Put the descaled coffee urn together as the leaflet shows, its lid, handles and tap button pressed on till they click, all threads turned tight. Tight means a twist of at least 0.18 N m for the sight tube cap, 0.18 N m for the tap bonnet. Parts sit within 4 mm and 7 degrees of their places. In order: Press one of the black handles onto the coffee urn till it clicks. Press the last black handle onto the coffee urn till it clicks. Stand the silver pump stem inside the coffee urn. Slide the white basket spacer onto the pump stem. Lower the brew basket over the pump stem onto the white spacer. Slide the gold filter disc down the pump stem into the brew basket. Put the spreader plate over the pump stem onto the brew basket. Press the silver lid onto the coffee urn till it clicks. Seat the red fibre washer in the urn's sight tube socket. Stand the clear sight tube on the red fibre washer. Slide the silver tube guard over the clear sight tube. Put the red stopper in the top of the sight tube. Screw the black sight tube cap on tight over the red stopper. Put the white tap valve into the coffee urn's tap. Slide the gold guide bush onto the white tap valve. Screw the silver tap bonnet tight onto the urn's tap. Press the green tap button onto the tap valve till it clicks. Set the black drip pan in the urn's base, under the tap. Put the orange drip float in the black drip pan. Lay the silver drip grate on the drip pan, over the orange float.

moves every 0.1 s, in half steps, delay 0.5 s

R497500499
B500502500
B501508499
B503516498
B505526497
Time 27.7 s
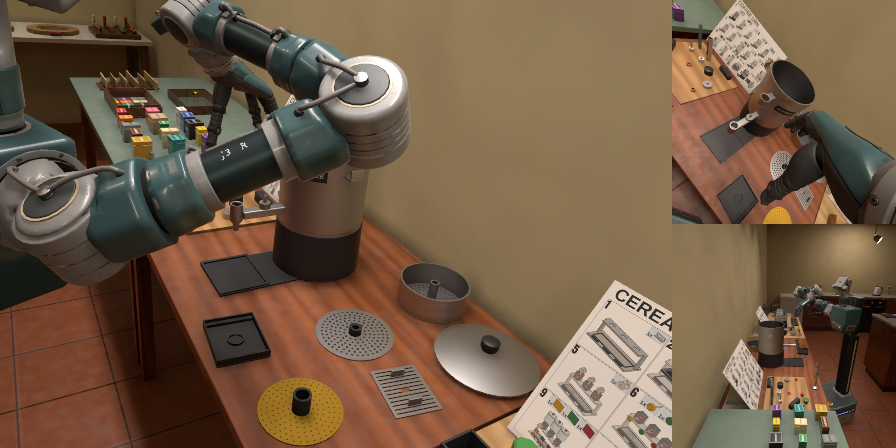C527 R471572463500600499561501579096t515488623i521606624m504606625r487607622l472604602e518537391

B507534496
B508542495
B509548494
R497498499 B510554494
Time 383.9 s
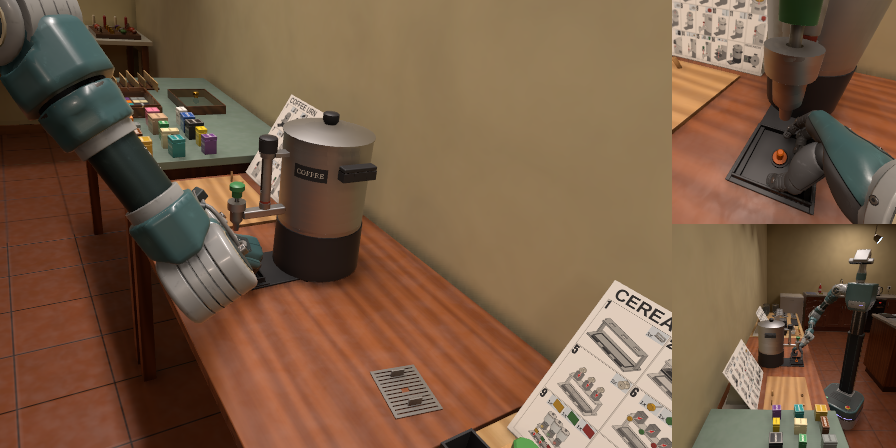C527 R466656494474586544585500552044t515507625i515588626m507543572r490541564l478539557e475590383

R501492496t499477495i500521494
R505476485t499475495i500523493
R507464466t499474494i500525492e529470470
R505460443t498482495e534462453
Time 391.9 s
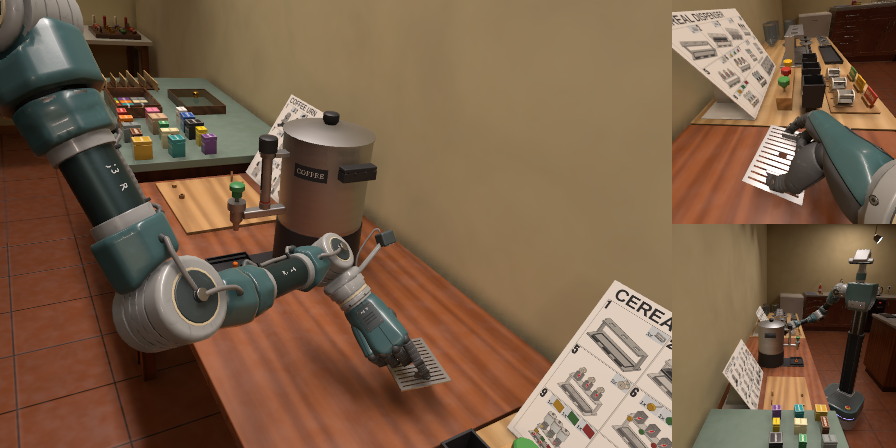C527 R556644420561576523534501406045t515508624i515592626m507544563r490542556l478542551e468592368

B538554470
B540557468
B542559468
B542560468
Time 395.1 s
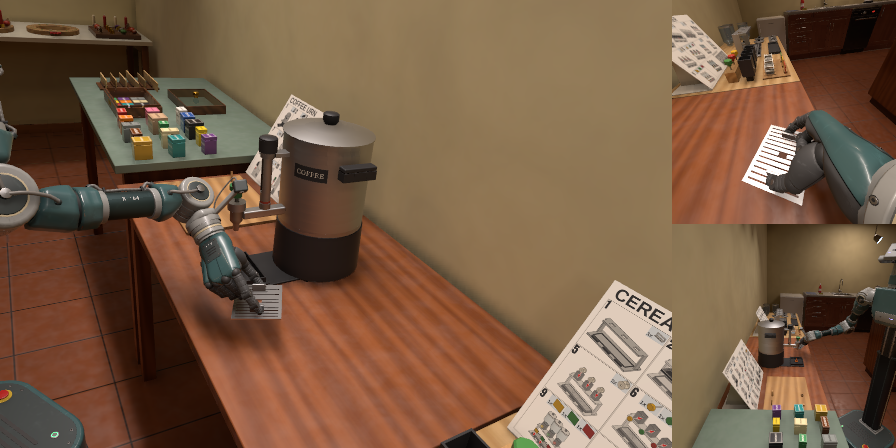C527 R483643454565576509514500401046t515508624i515592626m507545562r490543556l478542551e389593420

R416502563502476499500e472502493
R427506561500478500500e476504498
R442508556500480500500e485506506
R459512551500484500500e491508512
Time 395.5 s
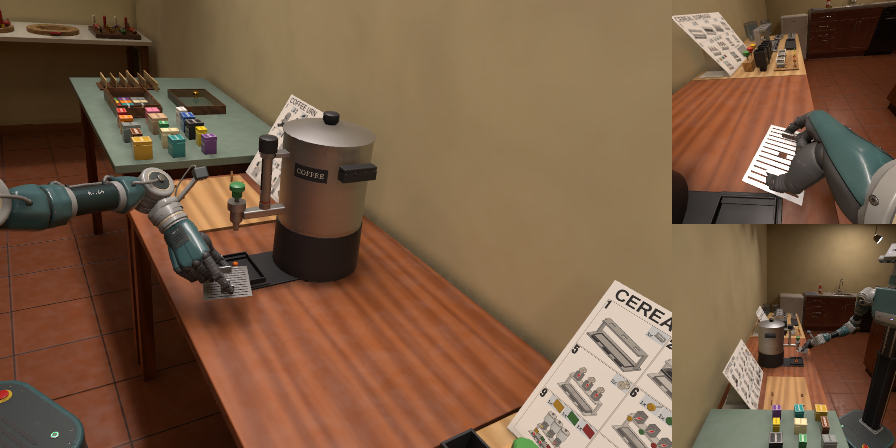C527 R465644467562576520531500405046t516508624i515592626m507545562r490543556l478542551e380593416

R481516537500488500500t500513499e500508513
R500516523e507506514
R507510512
R504504505
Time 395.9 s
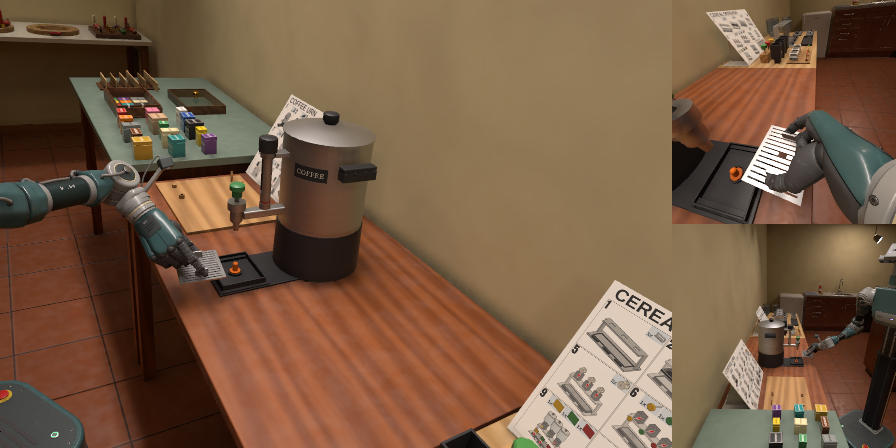C527 R448645480558576530546500411046t516508625i515591626m507545562r490543556l478542551e374594415

hold
hold
Rt499513499
hold
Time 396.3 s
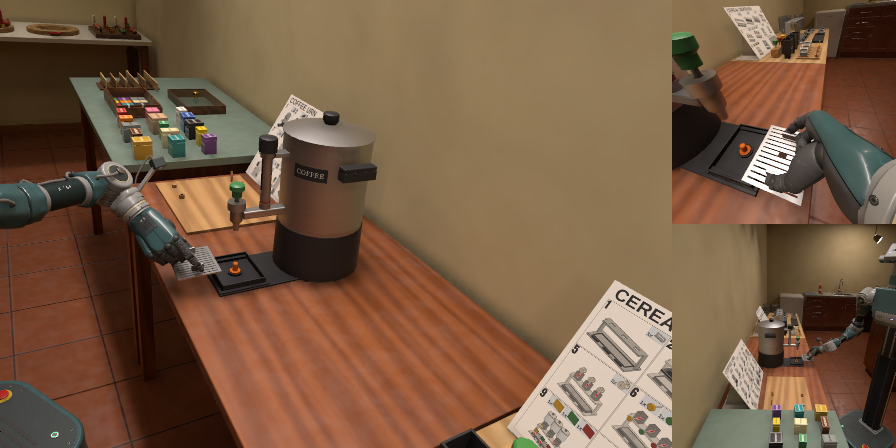C527 R445648486556576534552500415046t516508625i515592626m507545562r490543556l478542551e373596417

R501500504
R516500509500498500500
R534500517499498503500
R554502525497498503500
R565502532498496505500e549506535
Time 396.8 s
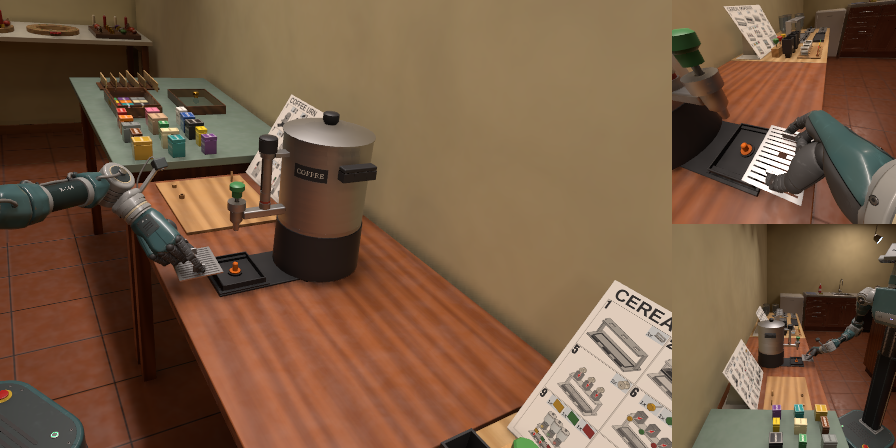C527 R446648486556576534552500415046t516508624i515592626m507545562r490543556l478542551e374596418

R565502532499496504500e550504533
R557500528499496504500e545502530
R542500521e533502526
R529498515498498501500
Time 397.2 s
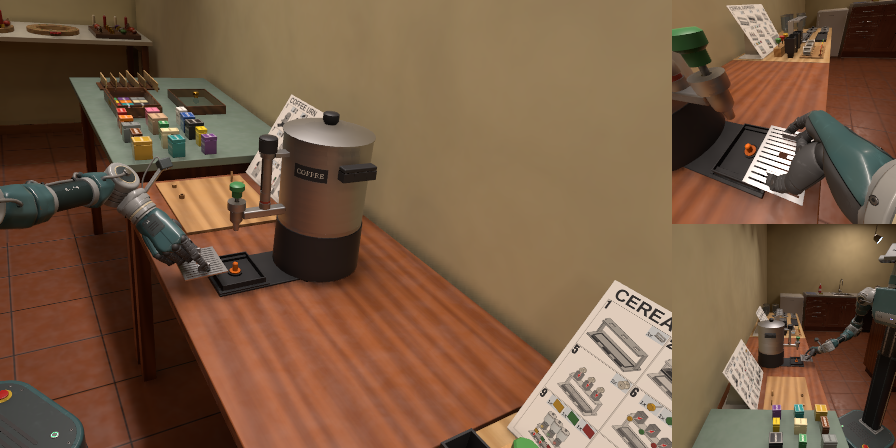C527 R448648488555576535553500415046t515508624i515592626m507545562r490543556l478542551e376597420

R514498508
hold
hold
hold
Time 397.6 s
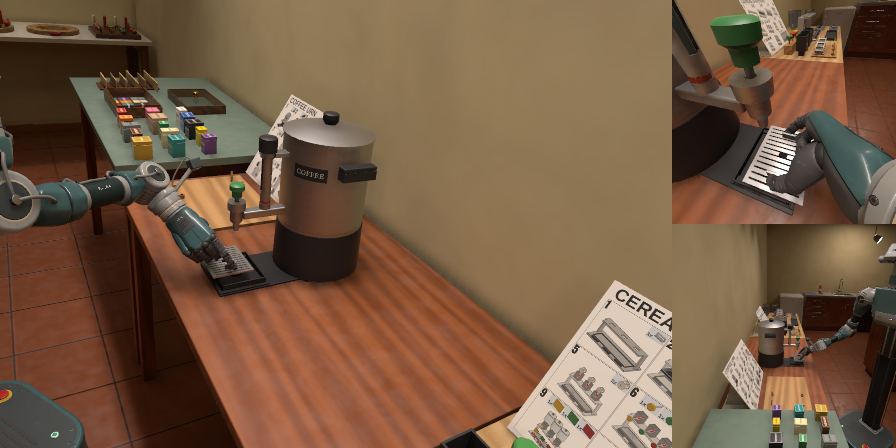C527 R462649494552578535555501416046t515508624i515592626m507545562r490543556l478542551e385598427

hold
hold
R496500499
hold
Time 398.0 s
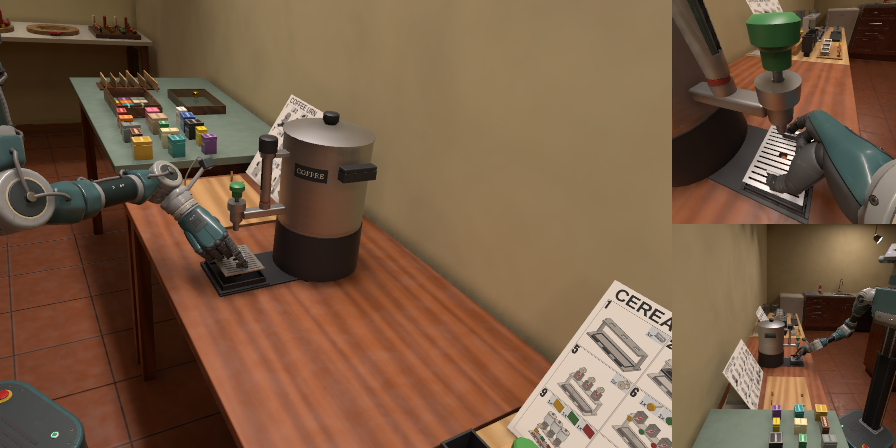C527 R466649497551579534556500417046t515508624i515592626m507545562r490543556l478542551e388598430

R497500499
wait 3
R497502499
R497506499501500502500
R497508499
R498508501
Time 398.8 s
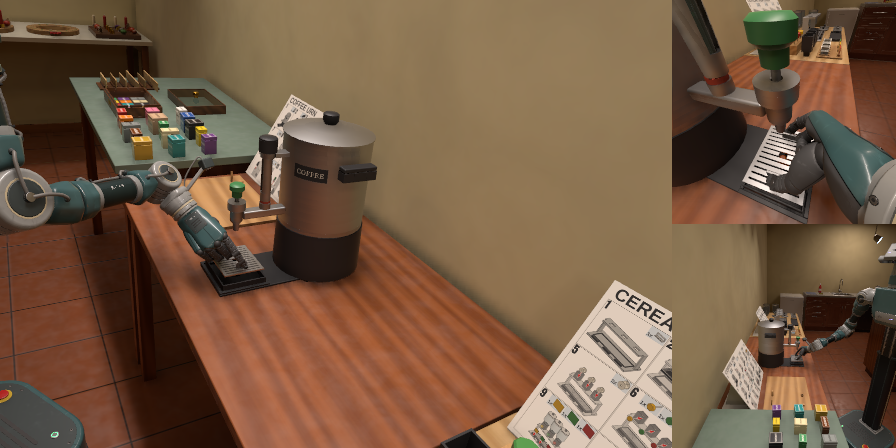C527 R466650496551579534555500417046t515508624i515592626m507545562r490543556l478542551e388598430

R497510499499500496500
R497510499499500492500
R497510499498500490500
R497508499498500490500
R493506498497500492500
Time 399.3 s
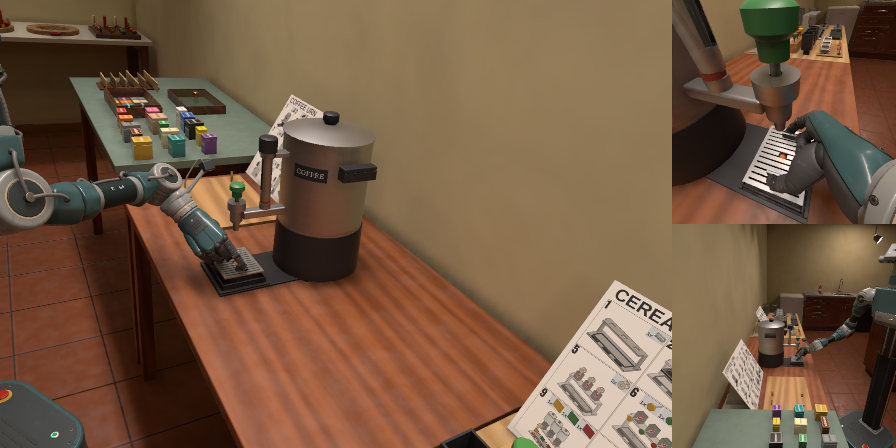C527 R466651496550579535555501417046t515508624i515592626m507545562r490543556l478542551e387598430

R489502500
R490502502501500504500
R496502501505500513500
R502504499503500514500
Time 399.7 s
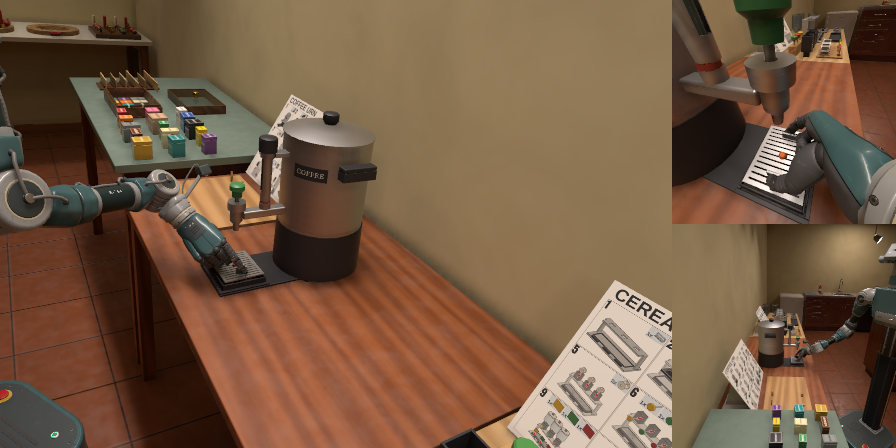C527 R466653496554577534555498417046t515508624i515592626m507545562r490543556l478542551e386599431

R506504498
R504504499
R500504500
R498504501
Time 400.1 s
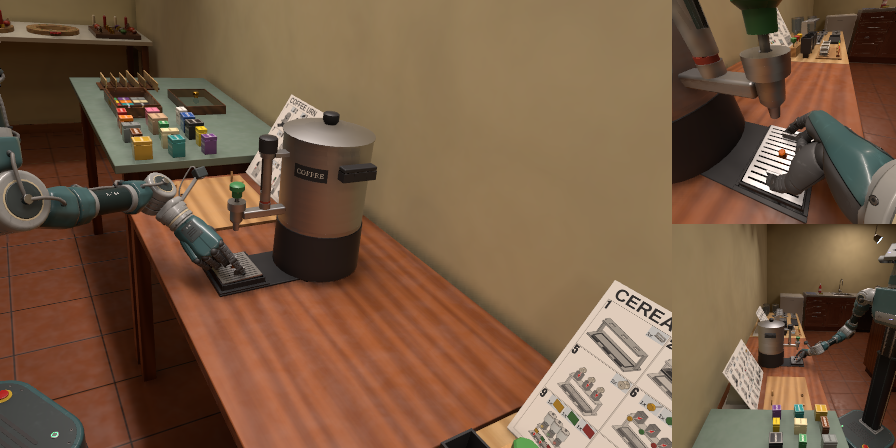C527 R465654496555577534555497417045t515508624i515592626m507545562r490543556l478542551e385600431

hold
R497502499
R497498499
hold
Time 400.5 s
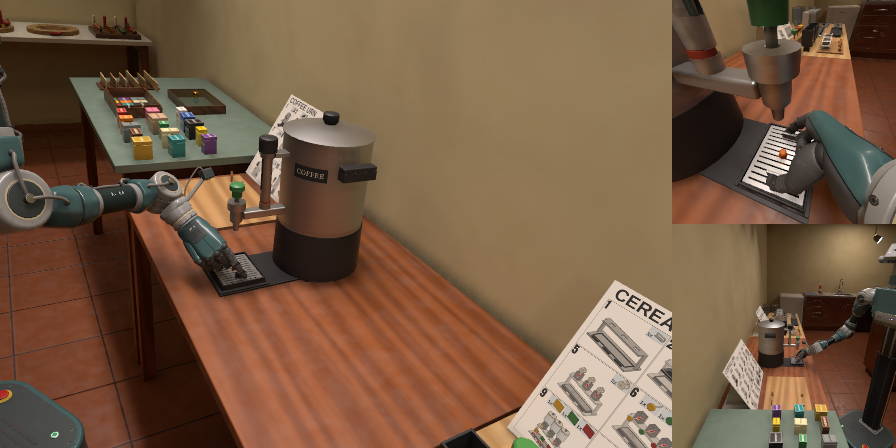C527 R466656496551579534555501417045t515508624i515592626m507545562r490543556l478542551e386599431

hold
hold
hold
hold
Rt500507500i500492501
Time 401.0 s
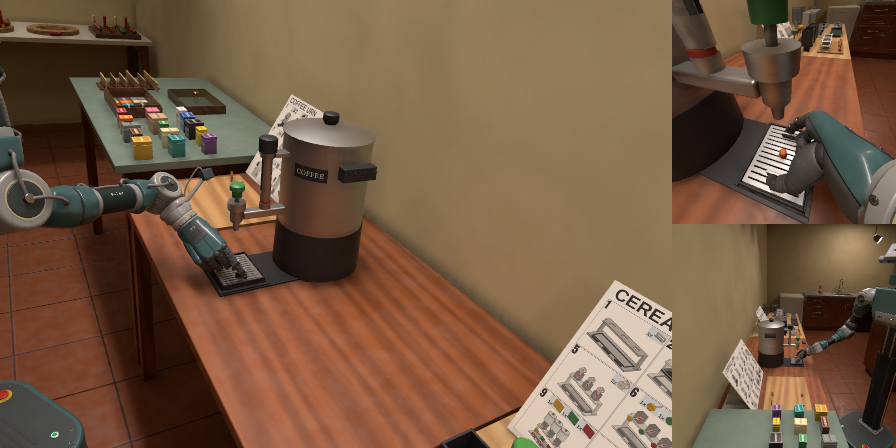C527 R466656496551579534555501417045t515508624i515592626m507545562r490543556l478542551e386599432

Rt500501500i500499500
Rt500499500i500501500
Rt500498500i500501500
Rt500498500i500502500
Rt500497500i500502500
Ri500502500
Rt500494500m500499504r500498504l501498502
Rm500498507l500499503
Ri500499500m500499508r500498507l501498506
Ri500498500m500499507r500500504l500499503
Rm500500505r500500503l501498504
R495492498r500500502l501499503
R490474495m500500502r500500502
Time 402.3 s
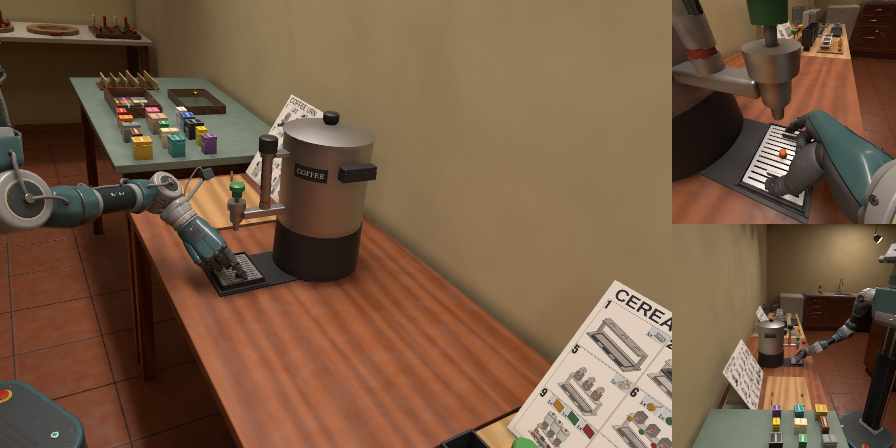C527 R466656496551579534555501417054t515502624i515596626m507545564r490542557l478541552e386599431

R478460487r500500502l500500502
R459456477r500500502
R445458467
R438460465r500499501e472482446
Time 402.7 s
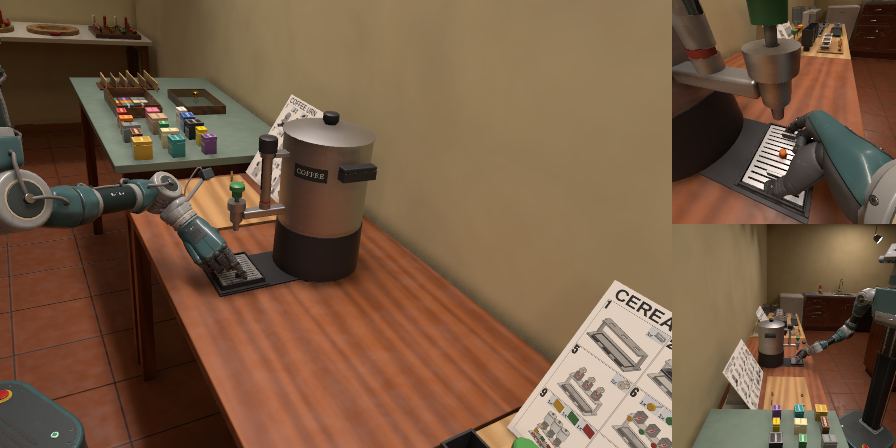C527 R466656496551579534555501417054t515499624i515594626m507543573r490541563l479539557e386599431

R438462465
R441462466
R448466470
R458472477
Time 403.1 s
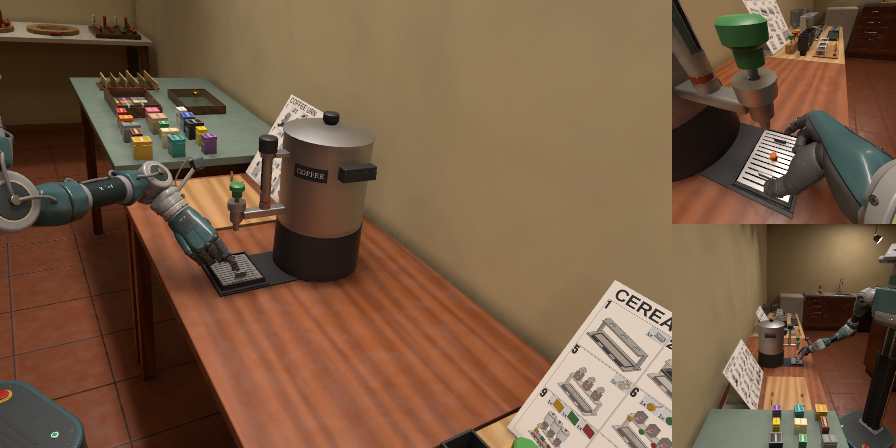C527 R460648493550579535556501417054t515499624i515594626m507543574r490541565l479539559e384598427

R471482485
R485492493e497490486
R495498498
hold
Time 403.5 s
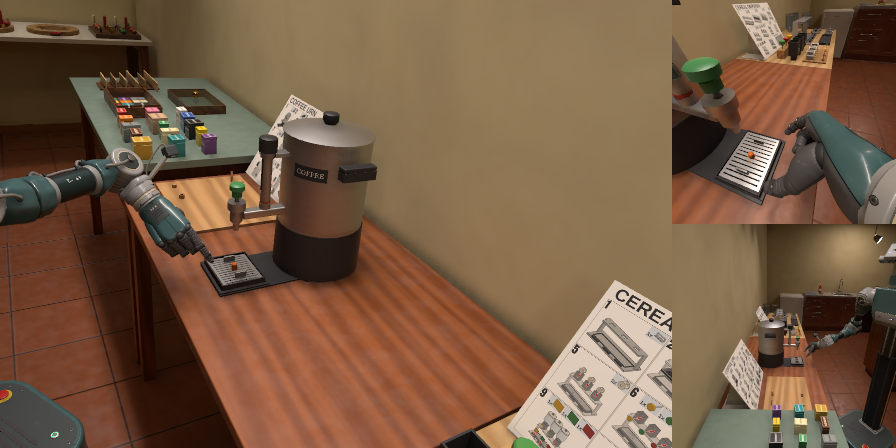C527 R448640485550579535556501417054t515499624i515594626m507543574r490540566l479539559e377595416

hold
hold
hold
R499500504
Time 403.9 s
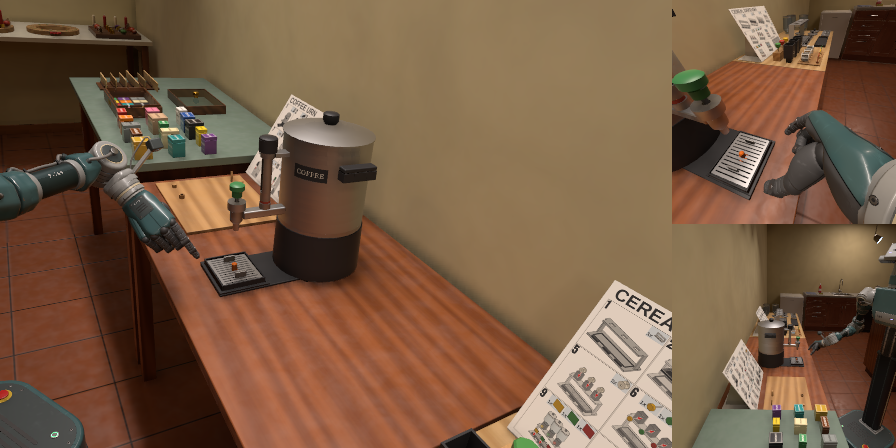C527 R443637482550579535556501417054t515499624i515594626m507543574r490540566l479539559e373592411

hold
hold
hold
hold
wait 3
